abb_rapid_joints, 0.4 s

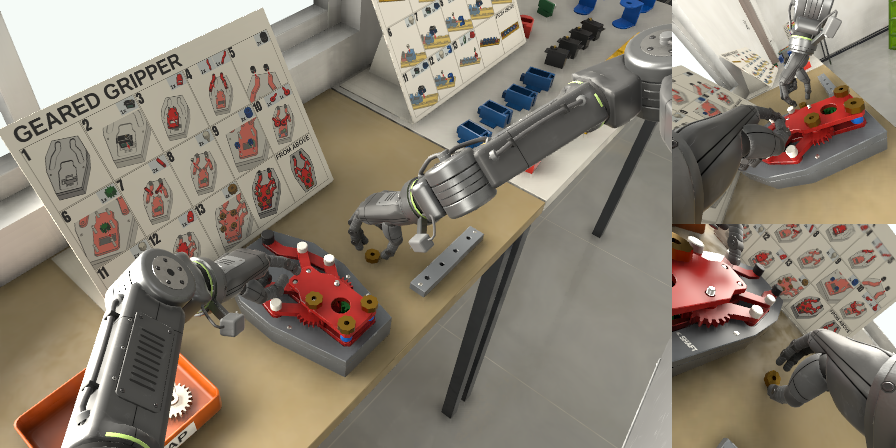R joints 91 59 -111 122 38 -58 79, 502 -204 29, 4 0 -100, 100 7 5, 27, tips 13 19 104, 20 59 105, 5 59 105, -8 34 56, -18 33 50. L joints 82 26 -95 74 132 -49 -47, 539 -17 66, -21 -26 -94, -21 95 -21, 0, tips 28 -65 79, 24 -92 102, 5 -34 54, -8 -31 49, -19 -31 46. Torso joints 605. Base. Camera 199 316 701, 40 -56 -72, -80 -59 1
T_ROB_R: MoveAbsJ [90.5,59.2,-111.3,121.8,37.7,-57.5,78.5], vmax, fine, tool0;
T_ROB_R: g_MoveTo 27.0;
T_ROB_R: Set_thumb [12.5,19.5,104.0];
T_ROB_R: Set_index [19.7,59.0,105.3];
T_ROB_R: Set_middle [5.2,59.1,104.9];
T_ROB_R: Set_ring [-8.2,33.9,55.5];
T_ROB_R: Set_little [-18.1,32.6,49.8];
T_ROB_L: MoveAbsJ [82.1,26.2,-94.8,74.4,131.5,-48.8,-46.9], vmax, fine, tool0;
T_ROB_L: g_MoveTo 0.0;
T_ROB_L: Set_thumb [27.8,-65.3,79.2];
T_ROB_L: Set_index [24.4,-91.9,102.2];
T_ROB_L: Set_middle [4.5,-33.9,53.7];
T_ROB_L: Set_ring [-8.4,-31.3,49.5];
T_ROB_L: Set_little [-18.5,-31.3,45.8];
Set_torso [605.3];
Set_base [0.0,0.0,0.0];

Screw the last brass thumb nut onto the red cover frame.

T_ROB_R: MoveAbsJ [89.6,59.3,-111.4,121.6,36.4,-56.9,79.2], vmax, fine, tool0;
T_ROB_R: g_MoveTo 27.2;
T_ROB_R: Set_thumb [12.6,19.2,104.0];
T_ROB_R: Set_index [19.7,59.1,105.3];
T_ROB_R: Set_middle [5.2,59.3,104.8];
T_ROB_R: Set_ring [-8.4,34.0,56.0];
T_ROB_R: Set_little [-18.0,32.7,49.8];
T_ROB_L: Set_thumb [27.7,-65.9,79.8];
T_ROB_L: Set_index [24.3,-91.8,102.3];
T_ROB_L: Set_middle [4.5,-33.8,53.5];
T_ROB_L: Set_ring [-7.9,-31.5,49.8];
T_ROB_L: Set_little [-18.3,-31.4,46.3];
Set_base [0.1,0.0,0.0];
